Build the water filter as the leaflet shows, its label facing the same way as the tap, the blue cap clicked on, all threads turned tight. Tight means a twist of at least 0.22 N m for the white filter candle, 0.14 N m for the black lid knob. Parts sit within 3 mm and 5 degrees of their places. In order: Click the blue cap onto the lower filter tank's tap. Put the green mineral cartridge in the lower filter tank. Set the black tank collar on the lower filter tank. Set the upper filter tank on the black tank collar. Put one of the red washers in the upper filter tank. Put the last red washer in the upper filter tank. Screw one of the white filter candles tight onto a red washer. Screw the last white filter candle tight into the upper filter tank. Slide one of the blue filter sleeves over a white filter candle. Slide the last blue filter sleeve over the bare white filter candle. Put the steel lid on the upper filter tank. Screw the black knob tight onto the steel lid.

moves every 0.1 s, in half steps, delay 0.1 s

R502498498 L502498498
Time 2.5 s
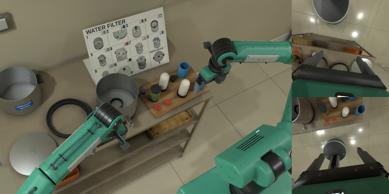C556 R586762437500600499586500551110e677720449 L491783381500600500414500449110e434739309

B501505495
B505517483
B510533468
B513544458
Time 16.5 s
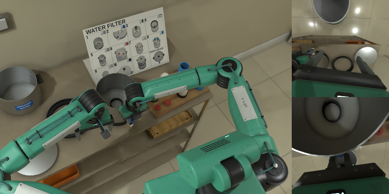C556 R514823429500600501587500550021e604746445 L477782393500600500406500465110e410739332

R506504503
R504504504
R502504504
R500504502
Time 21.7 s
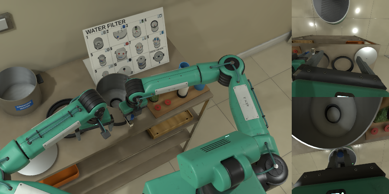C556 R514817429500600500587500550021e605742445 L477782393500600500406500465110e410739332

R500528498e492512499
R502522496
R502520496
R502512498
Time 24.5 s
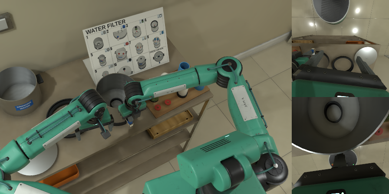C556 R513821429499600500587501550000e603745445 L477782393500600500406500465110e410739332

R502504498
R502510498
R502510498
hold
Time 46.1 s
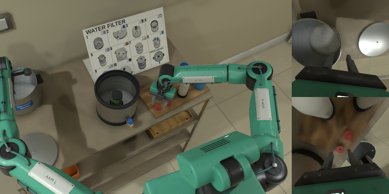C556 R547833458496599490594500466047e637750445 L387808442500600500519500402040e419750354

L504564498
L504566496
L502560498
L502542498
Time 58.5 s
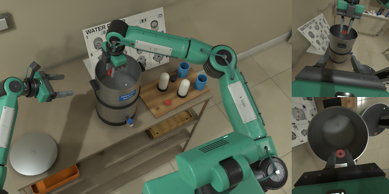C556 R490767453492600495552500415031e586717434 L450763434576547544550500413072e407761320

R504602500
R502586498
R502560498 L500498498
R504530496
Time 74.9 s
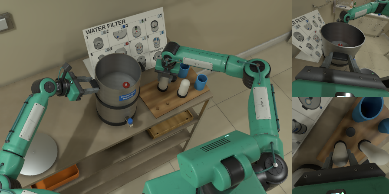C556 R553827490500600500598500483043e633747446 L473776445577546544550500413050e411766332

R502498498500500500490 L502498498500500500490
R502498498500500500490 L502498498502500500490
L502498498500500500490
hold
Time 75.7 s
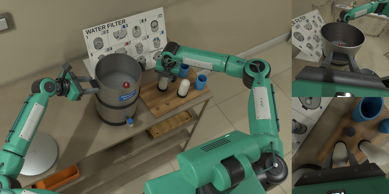C556 R553827490500600500598500483043e633747446 L473776445577547544550500413050e411766332

R500446498500492500500e496470500
R498412498500486500500
R494394495500480500500
R491384493500478500500
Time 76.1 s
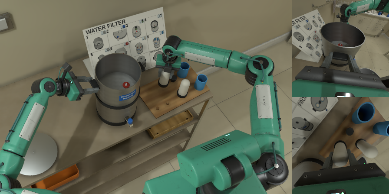C556 R553815490500600500599500490043e634741446 L473776445577547544550500413050e411766332

R485386488500478500500
R479386486500478500500
R475390485500478500500
R468392483500478500500e467452493
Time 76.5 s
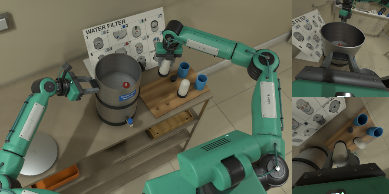C556 R549791488500600500600500507043e633731444 L473776445577547544550500413050e411766332

R460394478500480500500e457452491
R454398475500480500500e451456491
R449404473500480500500e443460490
R441408470500480500500
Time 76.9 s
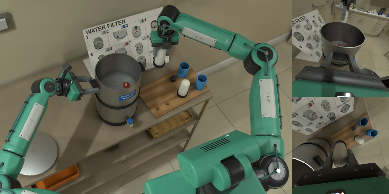C556 R540769483500600500598500522043e626721442 L473776445577547544550500413050e411766332

R437414465500480500500
R430420461500478500500
R424428458502476502500
R416442455502476502500
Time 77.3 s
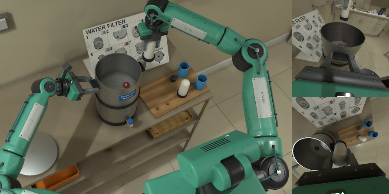C556 R525752476500600500593500537043e612713439 L473776445577547544550500413050e411766332

R413456451500476500500
R409472448500474500500
R405484448500472500500
R405498446500472500500
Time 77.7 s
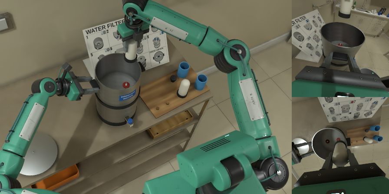C556 R508744467500600500586500552043e594709434 L473776445577547544550500413050e411766332

R407510446500470500500
R422532456502468502500e427518470
R443554468502468502500
R472578483500478500500
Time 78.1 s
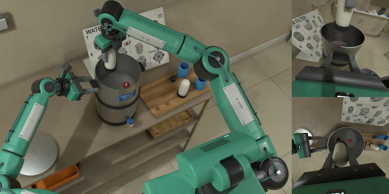C556 R487749456500600500570500571043e576711427 L473776445577547544550500413050e411766332

R493592493500490500500
R504582498
R506558499
R504528498
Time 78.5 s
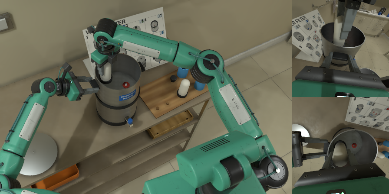C556 R484765454500600500564500577043e575719430 L473776445577547544550500413050e411766332

hold
hold
R507516495
R511536491
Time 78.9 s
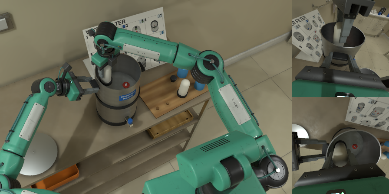C556 R485769454500600500564500576043e575721431 L473776445577547544550500413050e411766332

R515554490
R515556490
R511546491
R507528495
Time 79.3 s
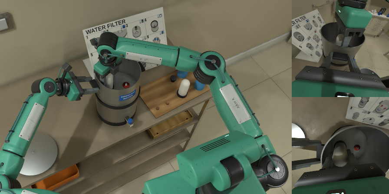C556 R487781452500600500564500576043e579726434 L473776445577547544550500413050e411766332

R504518496
R504514498
R504508498
hold
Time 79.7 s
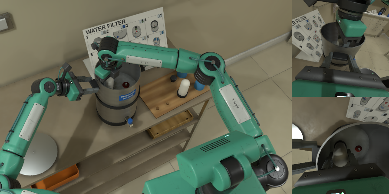C556 R487785452500600500565500576044e580729435 L473776445577547544550500413050e411766332

hold
R504504498
R502508498500506500500
R502508498500544500500
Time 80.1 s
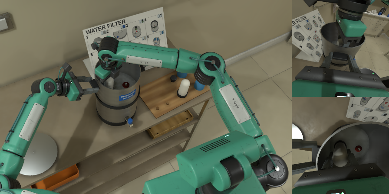C556 R487785452500600500565500576043e580729435 L473776445577547544550500413050e411766332

R502508498500584500500e492496495
R504508500500606500500e492494495
R504508500500610502500e494496497
R504508500500610502500e496492496
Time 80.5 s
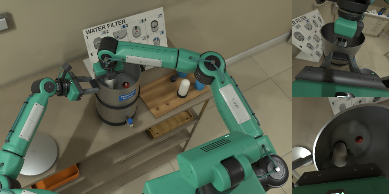C556 R487785452500600500593500536043e579727434 L473776445577547544550500413050e411766332

R504508500500610502500
R504508500500610502500
R504508500500610502500
R506508501500610502500
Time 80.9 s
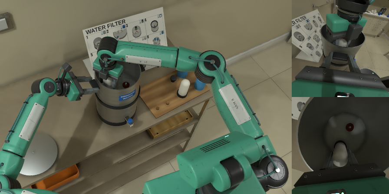C556 R487785452500600500586500449043e579724433 L473776445577547544550500413050e411766332

R506508499500610502500
R506508499502610502500 L502498498500500500500
R506508499502610502500e495486493
R506506499502610502500
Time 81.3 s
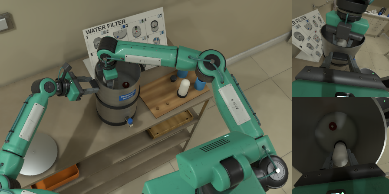C556 R487785452500600500534500406043e579722432 L473776445576547544550500413050e411766332

R506506499502610502500
R506506497500610500500
R506506497500610500500
R506506497500610500500
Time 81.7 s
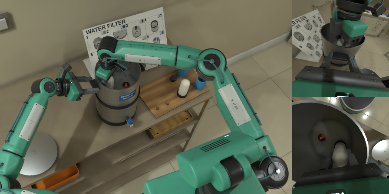C556 R487785452500600500447500415043e578718431 L473776445577547544550500413050e411766332

R504506496500610500500e489484487
R504506496500610500500
R505506494500610500500
R505506494500610500500
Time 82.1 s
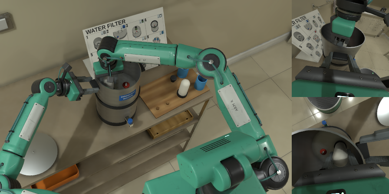C556 R487785452500600500405500469043e577713428 L473776445577547544550500413050e411766332

R503506494500610502500
R503504494500608502500
R503504494500604502500
R501504494500582502500
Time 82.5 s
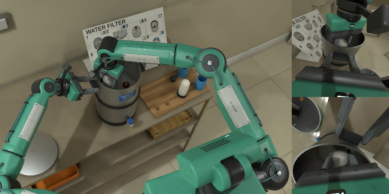C556 R487785452500600500412500547043e575710426 L473776445577547544550500413050e411766332

R500504496500556502500e494506499
R500504496500530502500
hold
hold
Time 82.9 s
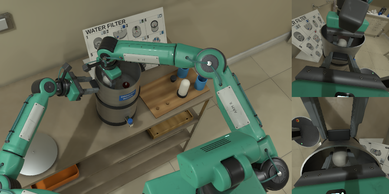C556 R488786452500600500441500580043e575708425 L473776445577547544550500413050e411766332

R500506496502500500511
hold
R500502496500500502500
hold
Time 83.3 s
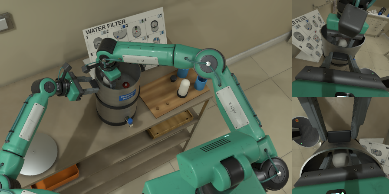C556 R487787452501600500440500580054e574709424 L473776445577547544550500413050e411766332

R504496498500494502500
R504498498500458500500
R502498498500420500500
R502500500500400500500
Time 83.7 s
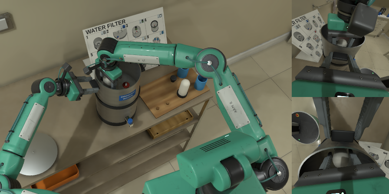C556 R487786452500600500425500566054e575709425 L473776445577547544550500413050e411766332

R504498500502396500500
R504498498502396500500
R504498498500396500500
R502500498500396498500
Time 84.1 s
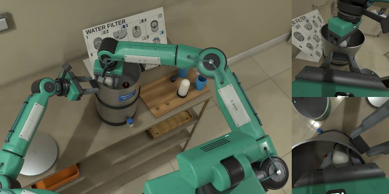C556 R487786452500600500400500497054e577713429 L473776445577547544550500413050e411766332

R504500498500396500500
R502498498500396500500
R504498498500396500500
R502498498502396500500
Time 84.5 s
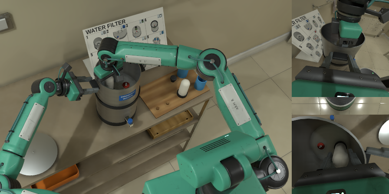C556 R487786452500600500424500436054e578718431 L473776445577547544550500413050e411766332

R504498498502396500500
R504500498500396500500
R502500498500396500500
R502500498500396500500e494518503
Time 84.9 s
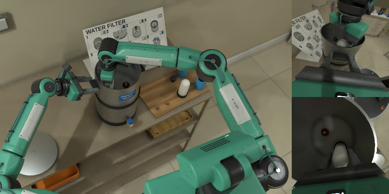C556 R487786452500600500490500401054e579722433 L473776445577547544550500413050e411766332

R502498498500396498500
R504496500500398498500
R504498498500396500500
R504500498500396500500
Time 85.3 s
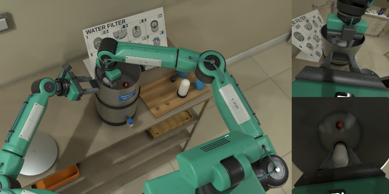C556 R487786452500600500561500421054e579725434 L473776445577547544550500413050e411766332

R504500498500396500500
R502498498500396500500
R502498498500396500500
R502498498500396500500e492508499
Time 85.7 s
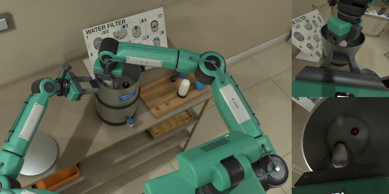C556 R487786452500600500600500495054e580728435 L473776445577547544550500413050e411766332

R502498498500400500500
R502496498500422500500
R504498498500448498500
R504498498500474500500
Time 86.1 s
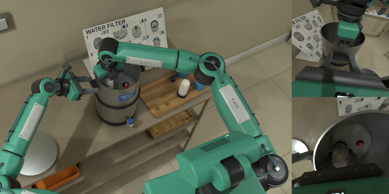C556 R487786452500600500583500556054e580729435 L473776445577547544550500413050e411766332

hold
hold
hold
R502498498502500500460
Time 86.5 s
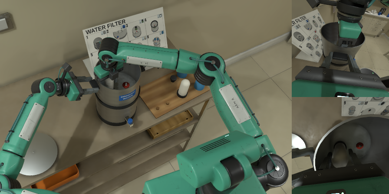C556 R487786452500600499579501562054e580730435 L473776445577547544550500413050e411766332

R502498498502500500460
R502498498500500500460
R504498498500500500490
R504498498500524500490
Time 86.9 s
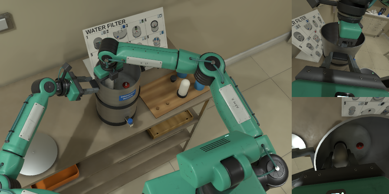C556 R487786452500600500579500562043e580729435 L473776445577547544550500413050e411766332

R504498498500564500490
R504498498500592500500
R504498498500602500500
R504498498500604500500
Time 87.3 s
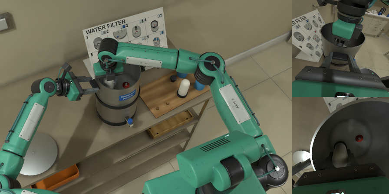C556 R487786452500600500596500527043e580729435 L473776445577547544550500413050e411766332

R504498498500606502500
R504498498500604502500e497486494
R504498498500604502500
R504498498500604502500
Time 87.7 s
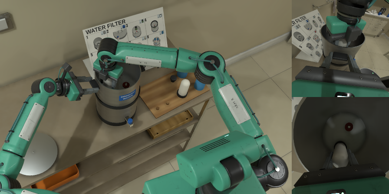C556 R487787452500600500583500445043e579726434 L473776445577547544550500413050e411766332

R504498498500606502500
R504498498500606502500
R504496498502606502500
R504496498502604502500
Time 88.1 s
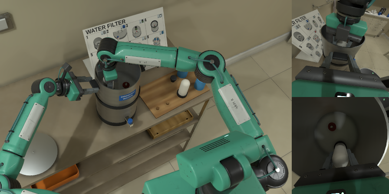C556 R487787452501600500522499402043e579724433 L473776445577547544550500413050e411766332

R504496498502604502500e495482491
R504496498502604502500
R504496498502604502500
R504496498502604502500
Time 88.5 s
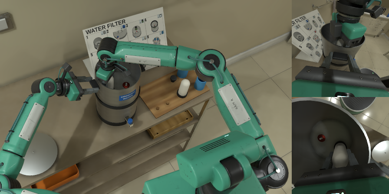C556 R487787452501600499448499414043e578720432 L473776445577547544550500413050e411766332

R504496496502606502500
R504496496502606500500
R504496496502604500500
R502496496502604500500
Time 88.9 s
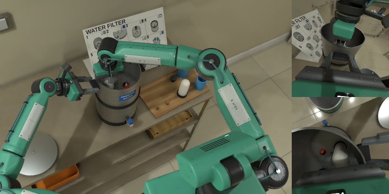C556 R487787452500600499406500465044e578717430 L473776445577547544550500413050e411766332

R502496496502604500500e488480485
R502494496502604500500
R502494496502604500500
R502494496502590500500
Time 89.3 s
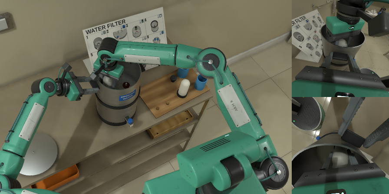C556 R487787452500600499412500548043e577713428 L473776445577547544550500413050e411766332

R502494496502568500500
R502494498502540500500
R502494498502516500500
R502494498502504500500
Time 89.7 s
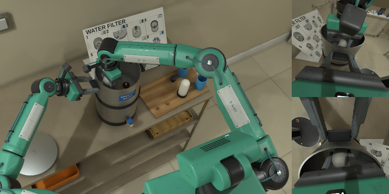C556 R487787452500600499439500580043e576710426 L473776445577547544550500413050e411766332

hold
hold
R502494498502500500511
hold
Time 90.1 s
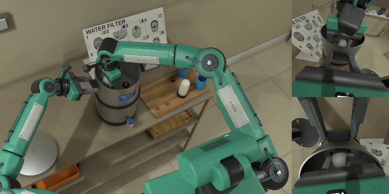C556 R487787452500600499441500581043e575710426 L473776445577547544550500413050e411766332

hold
hold
R504500498500476500500
R504500498500436500500
